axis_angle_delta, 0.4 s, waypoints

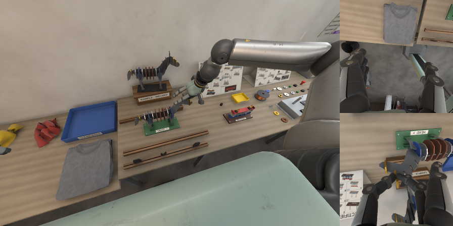R 543 -251 275, 32 13 -94, -3 99 13, 0, tips 0 -9 144, 23 84 143, 0 7 146, -23 78 145. L 340 445 460, 0 0 -100, 0 -100 0, 126, tips 0 76 145, 23 -74 147, 0 -74 147, -23 -74 147. Base. Head -16 53. Camera 125 -20 754, 57 -17 -80, -28 -96 0

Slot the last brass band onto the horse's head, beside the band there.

right position: 0.0 0.0 -1.1; thumb: 0.0 1.3 -0.6; index: 0.0 0.5 -0.3; middle: 0.0 -2.0 -1.1; ring: 0.0 0.0 0.0
left position: 0.0 0.0 0.0; rotation: -0.34 0.94 -0.01 0.1
base: 0.0 0.0 0.0
head: 0.2 0.0
